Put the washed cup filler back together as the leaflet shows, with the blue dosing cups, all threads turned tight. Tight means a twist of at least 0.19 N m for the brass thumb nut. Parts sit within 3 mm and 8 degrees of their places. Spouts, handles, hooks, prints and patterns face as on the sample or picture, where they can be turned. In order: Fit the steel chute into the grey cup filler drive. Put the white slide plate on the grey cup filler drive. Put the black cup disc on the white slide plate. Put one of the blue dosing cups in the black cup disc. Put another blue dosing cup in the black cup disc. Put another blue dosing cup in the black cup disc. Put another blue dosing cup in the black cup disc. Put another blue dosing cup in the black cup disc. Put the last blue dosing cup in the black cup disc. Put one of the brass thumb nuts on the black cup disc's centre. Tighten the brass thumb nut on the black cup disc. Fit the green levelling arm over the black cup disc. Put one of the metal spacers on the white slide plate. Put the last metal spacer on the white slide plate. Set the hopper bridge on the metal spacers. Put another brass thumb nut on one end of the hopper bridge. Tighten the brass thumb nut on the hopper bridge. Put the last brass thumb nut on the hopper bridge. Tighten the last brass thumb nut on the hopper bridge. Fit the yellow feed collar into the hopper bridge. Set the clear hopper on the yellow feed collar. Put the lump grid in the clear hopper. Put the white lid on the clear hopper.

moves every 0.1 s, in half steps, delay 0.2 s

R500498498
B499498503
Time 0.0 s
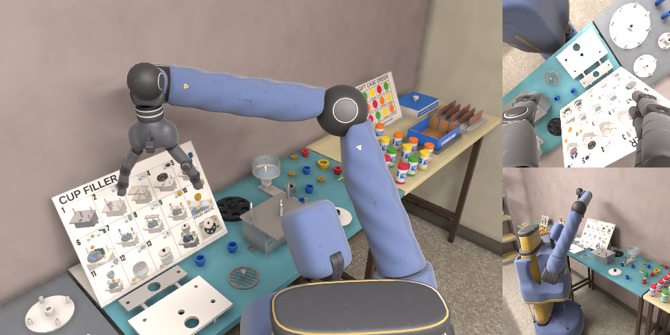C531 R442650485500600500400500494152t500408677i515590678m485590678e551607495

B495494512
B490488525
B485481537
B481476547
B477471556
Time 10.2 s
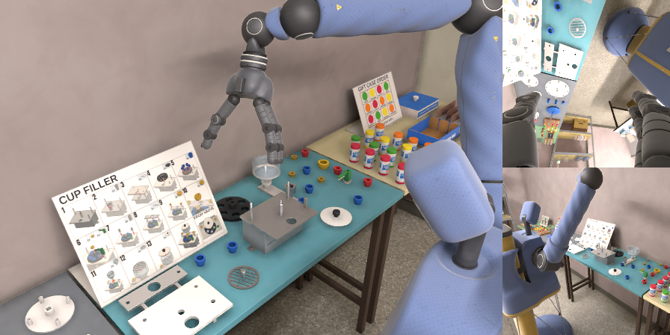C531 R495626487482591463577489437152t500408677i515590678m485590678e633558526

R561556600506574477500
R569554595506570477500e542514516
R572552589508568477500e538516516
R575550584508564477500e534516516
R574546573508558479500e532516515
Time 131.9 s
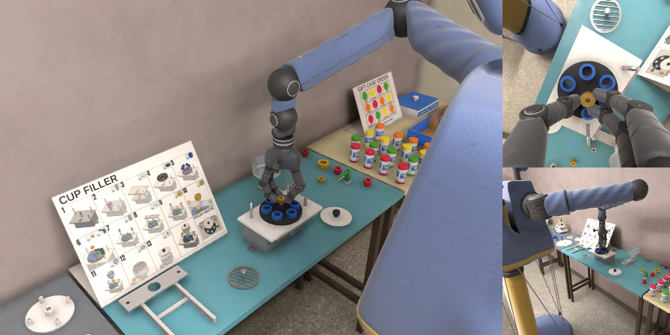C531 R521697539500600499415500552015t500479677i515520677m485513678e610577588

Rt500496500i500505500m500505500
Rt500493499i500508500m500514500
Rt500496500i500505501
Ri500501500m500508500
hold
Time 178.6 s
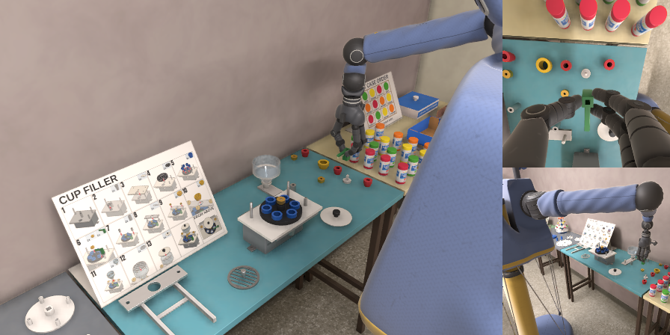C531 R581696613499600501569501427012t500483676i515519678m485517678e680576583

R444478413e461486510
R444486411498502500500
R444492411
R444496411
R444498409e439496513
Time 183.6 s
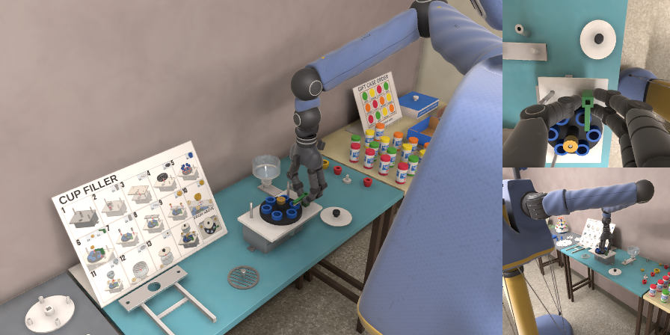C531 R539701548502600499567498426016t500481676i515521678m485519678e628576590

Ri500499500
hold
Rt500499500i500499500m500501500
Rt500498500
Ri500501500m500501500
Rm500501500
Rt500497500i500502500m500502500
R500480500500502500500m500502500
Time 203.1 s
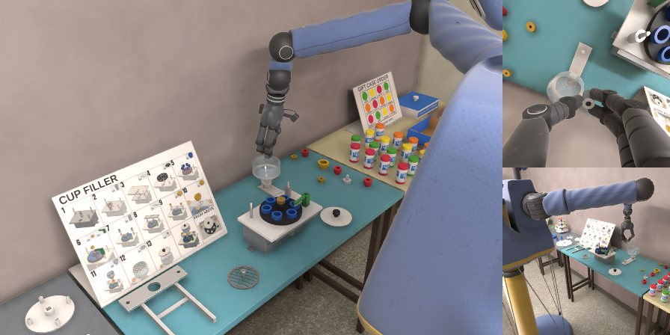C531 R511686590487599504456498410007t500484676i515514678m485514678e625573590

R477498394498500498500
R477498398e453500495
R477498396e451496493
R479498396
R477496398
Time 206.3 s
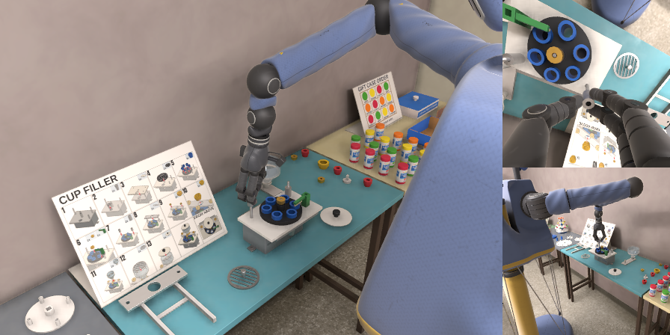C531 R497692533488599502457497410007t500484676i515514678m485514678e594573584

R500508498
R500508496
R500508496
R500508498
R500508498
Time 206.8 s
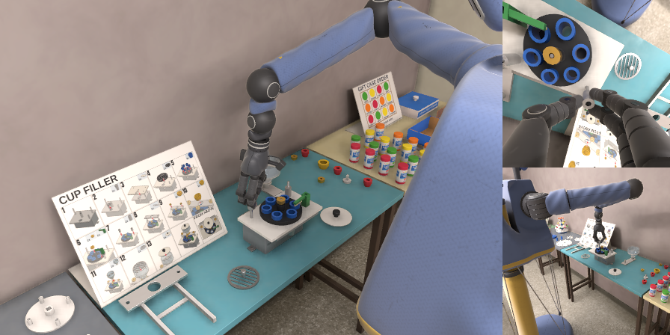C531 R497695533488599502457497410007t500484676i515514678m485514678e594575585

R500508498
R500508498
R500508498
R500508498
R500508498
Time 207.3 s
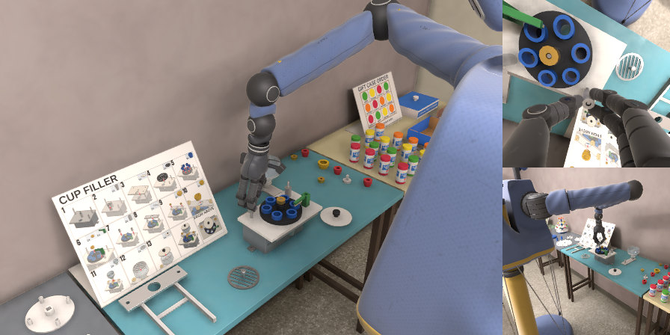C531 R497698533488599502457497410007t500484676i515514678m485514678e594577585

R500510498
R500508498e502504502
R500508498e502504502
R500508498e500508500
R500510498
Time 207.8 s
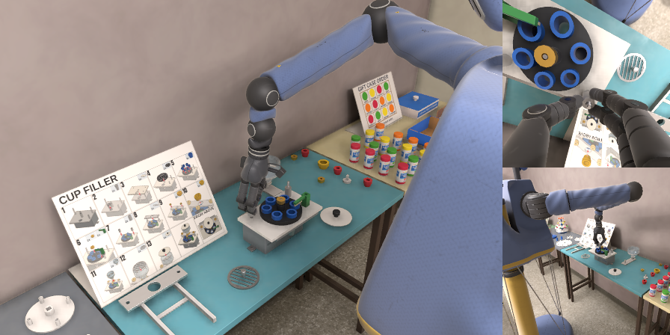C531 R497701533488599502457497410007t500485676i515515678m485514678e593578585

R500508498
R500506498
R500506496
R500498498
hold
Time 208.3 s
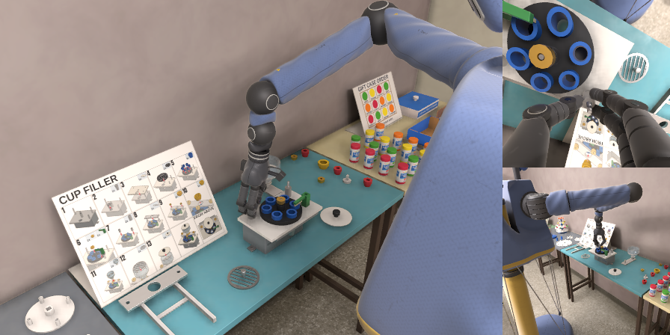C531 R497704533488599502457497410007t500485676i515514678m485514678e593580585

R500498498
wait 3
Rt500510496i500491497m500492497
Rt500504499i500496499m500496499
Rt500499500i500501500m500501500
Rt500498500i500502500m500502500
Rt500497500i500503500m500503500
Rt500496500i500503500m500503500
R500498496t500495500i500505500m500506500
Rt500496500i500505500
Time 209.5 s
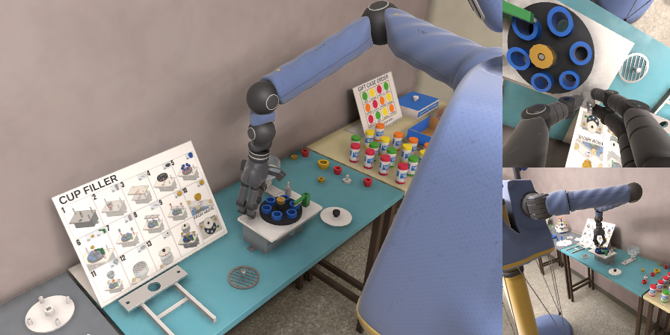C531 R497703533488599502457497410013t500482676i515518678m485517678e593579585

Rt500497500i500503500m500503500
hold
hold
hold
R500478496
R500458496t500496500i500504500m500504500
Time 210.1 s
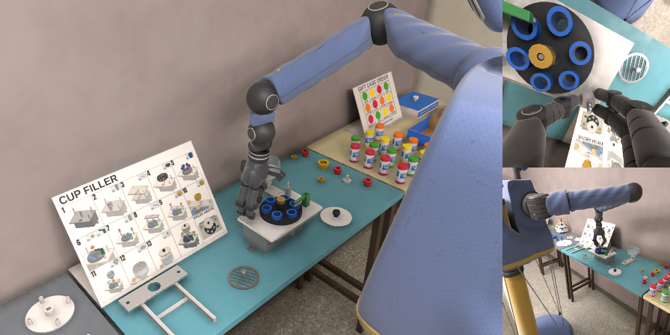C531 R497703533488599502457497410023t500477677i515522678m485522678e593579585

R493442493500502500500t500487500i500512500m500513500
R482438486500504498500t500480500i500520500m500520500
R456450464498506498500t500475500i500525500m500525500e454468481
R430466445500508496500t500477500i500524500m500524500e416482469
R417482435500508496500e399498461
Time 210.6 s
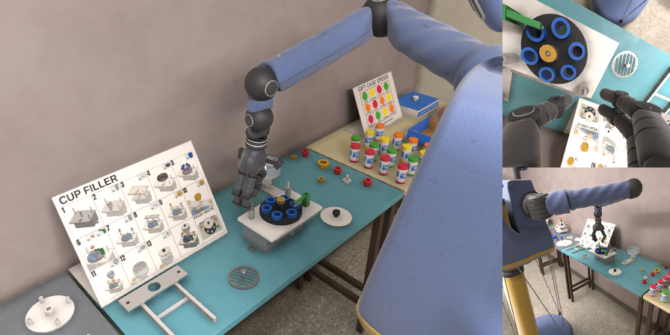C531 R493690530488599501454496411061t500457677i515541679m485540678e589571583

R414494431500508496500t500492500e401502456
R418498432500510498500e402484448
R421496434500510498500e403468440
R419494434500508498500e407482440
R416498433500508498500e413508443
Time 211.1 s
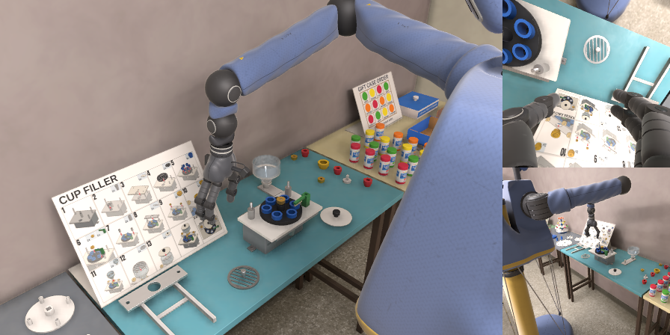C531 R470688512492600502447497416092t500442677i515556678m485556678e560567568

R416498433498510500500e417516440
R416498433498508500500e421514438
R419498434500508498500e420510430
R419502434500510498500e419486416
R419510434500508500500e422488414
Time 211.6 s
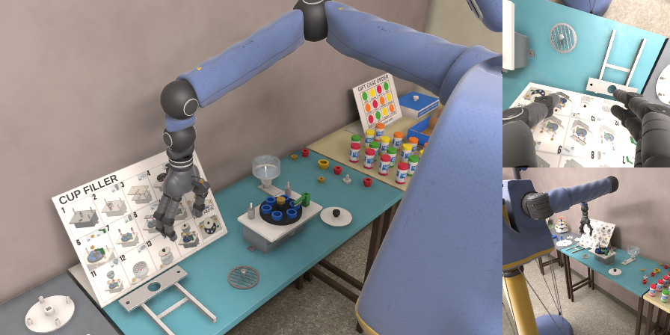C531 R447688494495600501440498420092t500442677i515556678m485556678e536568550

R419518436500508500500e427516417
R425538440500508498500e434544425
R432552445500508498500e438554424
R443568456500510500500e449564435
R456582463500510500500e458570442
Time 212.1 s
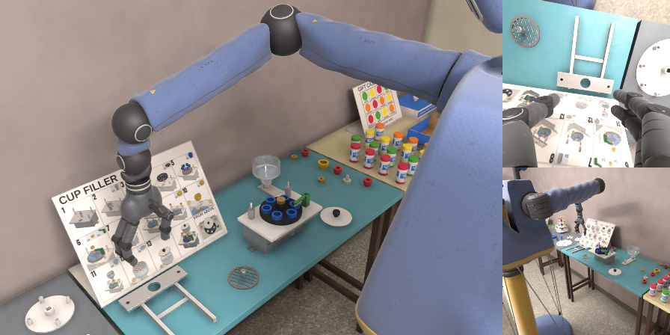C531 R426697478499600500433499425092t500442677i515557678m485556678e516573527

R473588475500508500500e469578459
R484584484500506500500
R495566494500506500500
R502544498
R502518500
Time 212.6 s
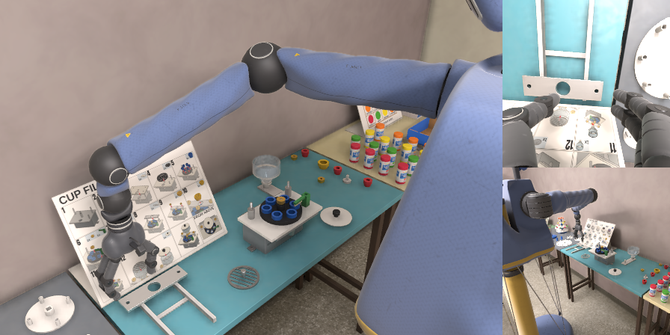C531 R418719472501600500428500431092t500442677i515557678m485556678e508591515

hold
R502498500
hold
hold
hold
R504498502
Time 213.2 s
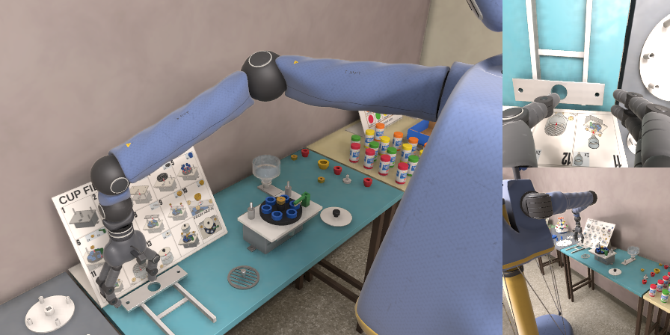C531 R418722472500600500428500431092t500442677i515557678m485556678e508593515

hold
hold
hold
R502514498t500502500i500499500m500499500
R502530498t500507500i500495500m500495500
R502536498t500503500i500498500m500498500
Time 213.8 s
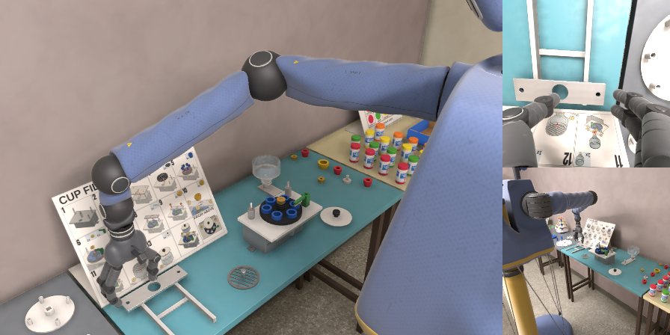C531 R418722472500600500427500431092t500442677i515557678m485556678e509594515

R500530500t500508500i500494500m500493500
R502524498500500502500t500497500i500501500m500501500
R502516498
R502508500
hold
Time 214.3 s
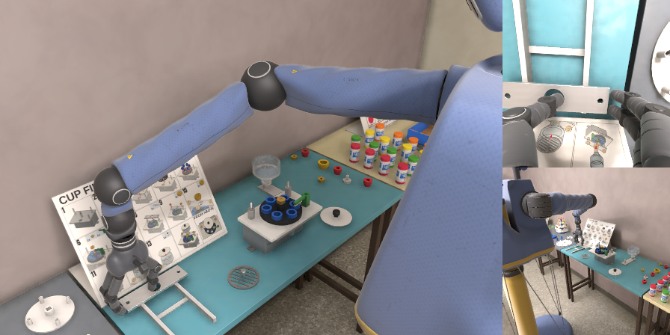C531 R418731472500600500427500431083t500447677i515553679m485552678e508600514

hold
Rt500504500i500496500m500496500
Rm500495500
Rt500504500i500495500
Rt500504500i500495500m500495500
Rt500505500i500495500m500495500
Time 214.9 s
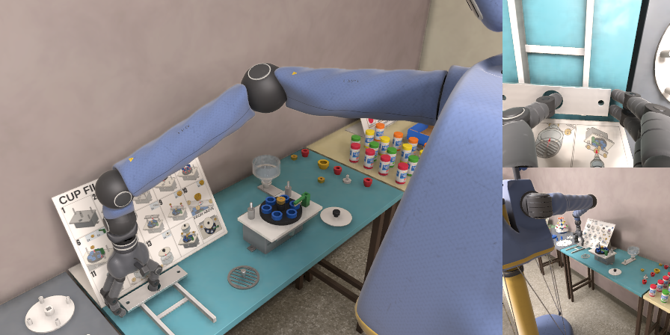C531 R418732472499600500427499431082t500447677i515551678m485551678e508600514

Ri500500499m500500499
Rt500505499i500497499m500497499
Rt500515498i500489499m500489499
Rt500523496i500481498m500481498
Rt500525495i500480497m500479497
Rt500527495i500479497m500478497
Ri500479497
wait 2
R502478500
R504456500
R506428501
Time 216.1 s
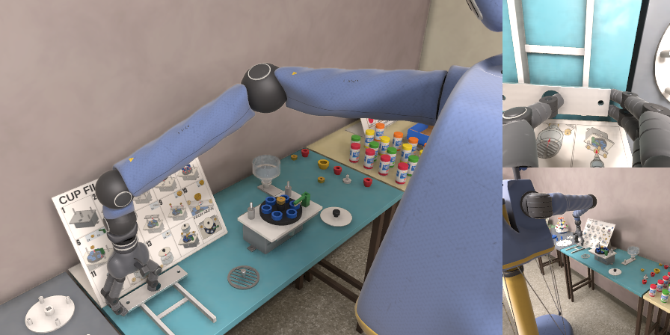C531 R418731472499600500427499431074t500451677i515547678m485547678e509599515

R508408503
R515398508
R524396518e519430528
R537402528
R550408535
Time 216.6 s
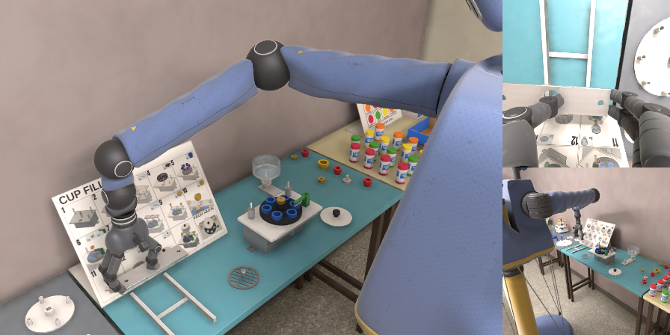C531 R421707474498600500427499431074t500451677i515547678m485547678e513584523

R559422546e542420550
R570440553502502498500e546422549
R579456558e557450562
R585476563e566476571
R583484565e566484567
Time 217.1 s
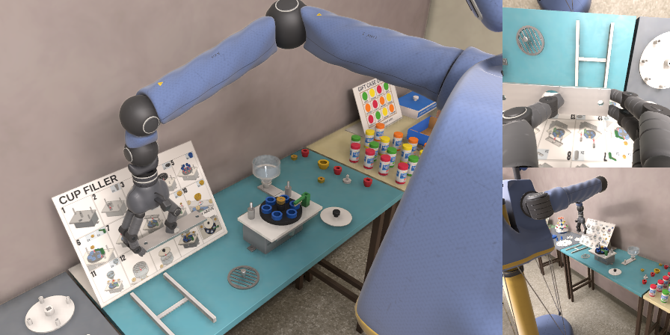C531 R438689487498600501427499432074t500451677i515547678m485547678e527565539

R585492565e567490565
R585496561e569492561
R585496561e571496559
R585496561e572494555
R583498561e574492550
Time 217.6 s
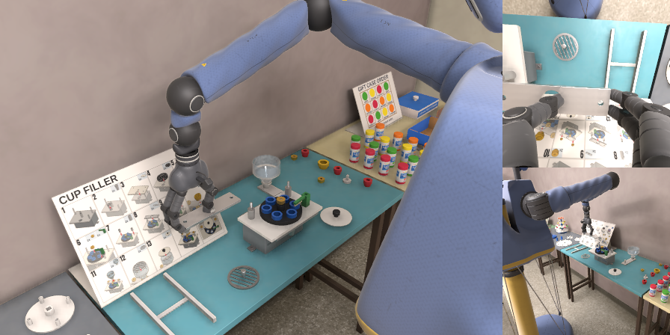C531 R462687506498600500427499432074t500451677i515547678m485547678e548561559

R585500563
R585498563
R585498563502500498500e581496544
R583502561e578496538
R578506556e576502534
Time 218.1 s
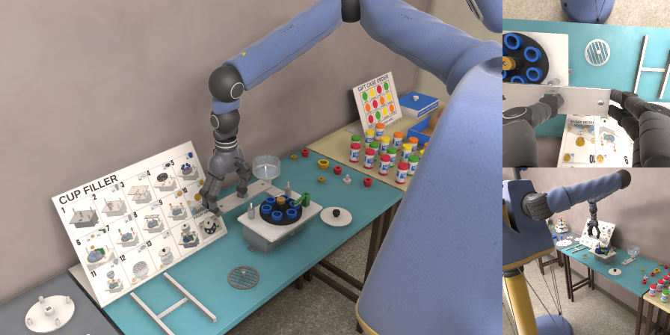C531 R485688524498600501427499432074t500451677i515547678m485547678e572559574

R572512551e572508531
R552514539502500498500
R530516521
R511510505
hold
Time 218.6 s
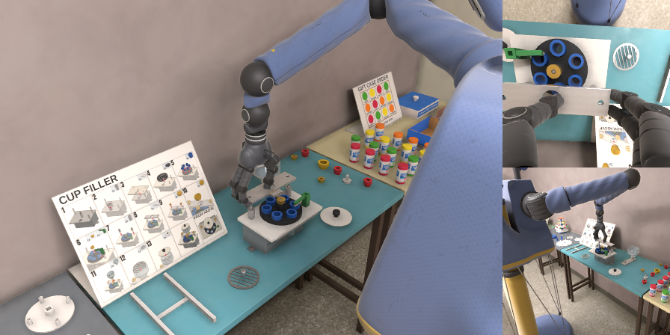C531 R501692536498600501427499432074t500451677i515547678m485547678e589561581

R500496498502500498500
hold
hold
R500500498
R498504498
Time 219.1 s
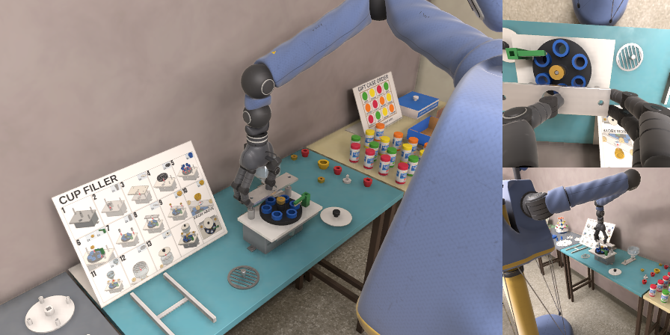C531 R502693537499600501427500432074t500451677i515547678m485547678e589561581

R498506496
R500506496
R500504498
R500504498502500500500
R500506498
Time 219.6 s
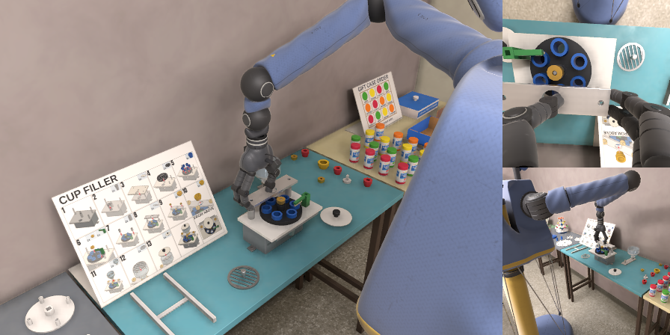C531 R502695537499600501427500432074t500451677i515547678m485547678e588563581

R502506496502500498500
R502506496
R500506496
R500506498502500500500
R502506498
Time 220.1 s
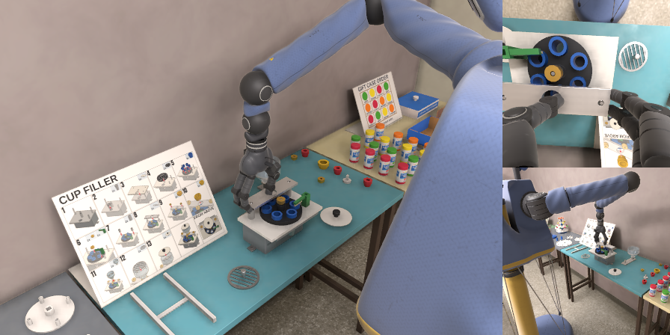C531 R502698537500600502427501432074t500451677i515547678m485547678e587565581

R502506496
R502506496
R502508498
R500506498
R500502498
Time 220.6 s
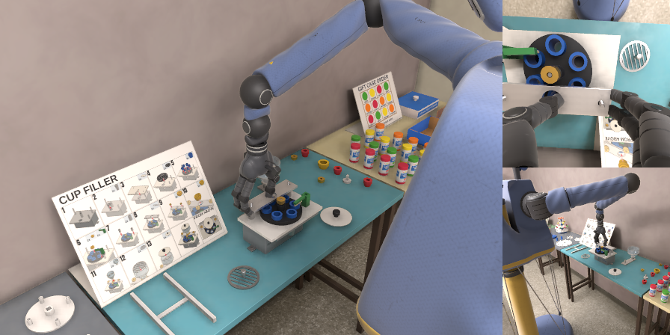C531 R502701537500600502427501432074t500451677i515547678m485548678e587566581

R500496498
hold
hold
hold
hold
hold
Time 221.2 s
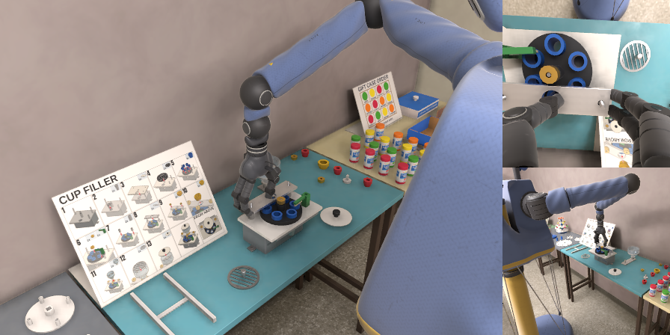C531 R502701537499600502427501432074t500451677i515547678m485548678e587567581

R502498498t500519497i500485498m500485498
Rt500505500i500496500m500496500
Rt500499500i500501500m500501500
Rt500498500i500502500m500502500
Rt500497500i500503500m500503500
R500498498500500500500t500496500i500504500m500504500
Rt500495500i500505500m500505500
Ri500503500m500503500
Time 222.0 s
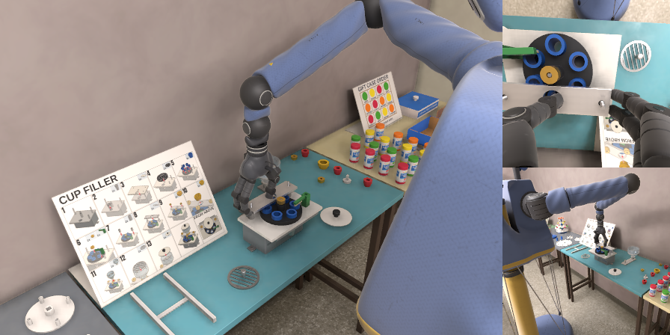C531 R502701537500600502427501432080t500448677i515551678m485551678e587567581

Rm500501500
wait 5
R500498496
R497496494
hold
R500498496
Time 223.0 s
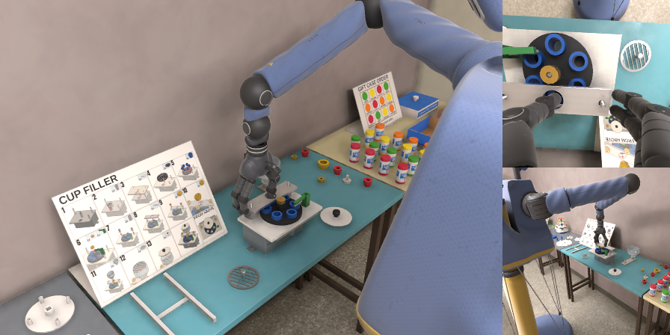C531 R502701537500600502427501432088t500444677i515554678m485554678e587567581

hold
hold
R500484498
R500466498t500501500i500499500m500499500
R509452509500496500500t500509500i500491500m500491500
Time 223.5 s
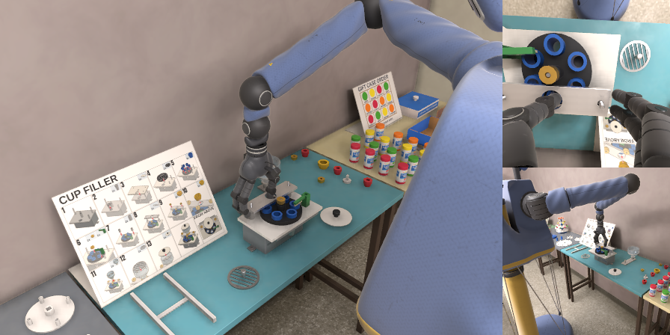C531 R501701537500600502427501432088t500444677i515554678m485554678e587566581

R525446529500492500500t500512500i500488500m500488500
R542454554500490498500t500512500i500488500m500488500e568468515
R554470575500488498500t500512500i500488500m500488500e580478518
R561484582500488498500t500512500i500488500m500488500e591492520
R563490584500488500500t500512500i500488500m500488500e590496516
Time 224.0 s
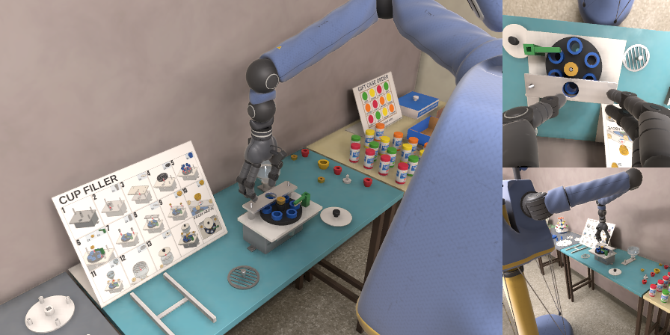C531 R508689546499600502432501427064t500456677i515543678m485543678e602558584

R561494584500486500500t500502500i500499500m500499500e586498513
R561494584500486498500t500508498i500494499m500494499e577502510
R563496582500486498500t500504500i500496500m500496500e577504508
R561496584502486500500t500507498i500494499m500494499e577504506
R561496584502488500500t500515495i500488497m500488497e569506503
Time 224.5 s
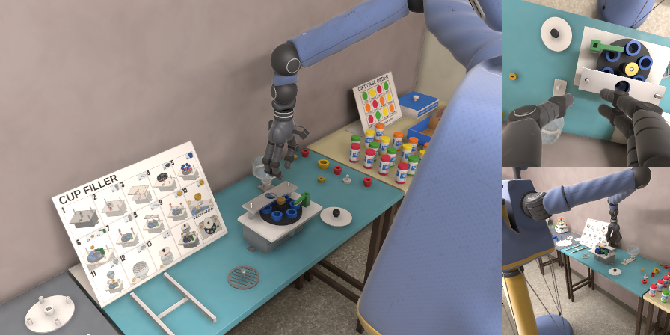C531 R525687570500600501442500419040t500469676i515531678m485531678e625558587

R563498584502488498500t500503500i500498500m500498500e564506501
R563500584500486498500t500507499i500494499m500494499e558506500
R561500584500486500500t500491503i500504502m500504502
R561508584502486500500i500504501
R561520582502486498500
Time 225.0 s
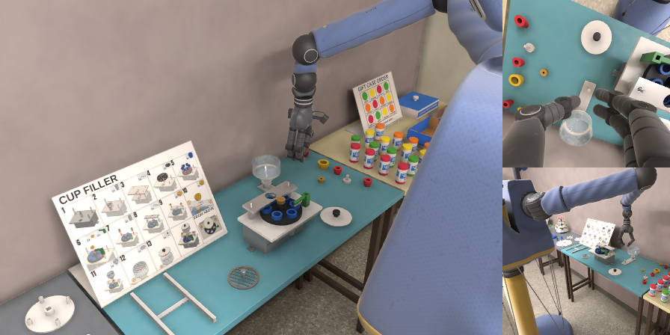C531 R543688594499600500453500412021t500479674i515523677m485523677e644558587

R556534576502488498500e537544504
R552550569502488500500m500501500e531552505
R546568557502486500500
R535580545502486500500
R524590532502486500500
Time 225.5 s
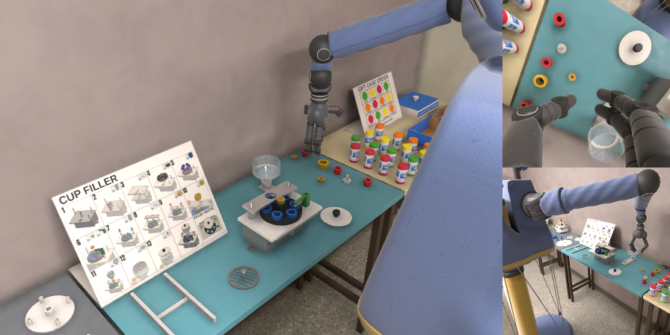C531 R558698616500600500464500407033t500471676i515527678m485527678e654568588

R516592518500488500500e479544508
R507576505502490500500e481542506
R502554500502492502500e496552504
R502528498e502544502
Re500520502
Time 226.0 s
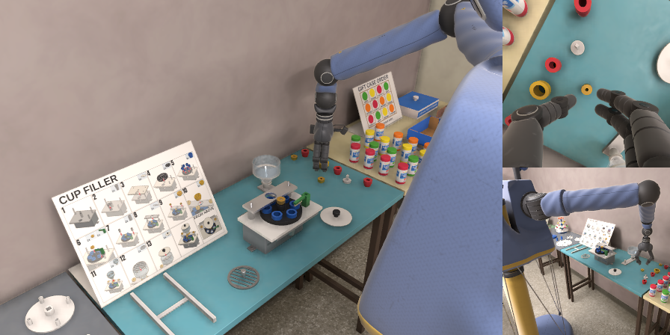C531 R563721623501600500476500403033t500471676i515527678m485527678e651580590

R499498494
hold
hold
hold
hold
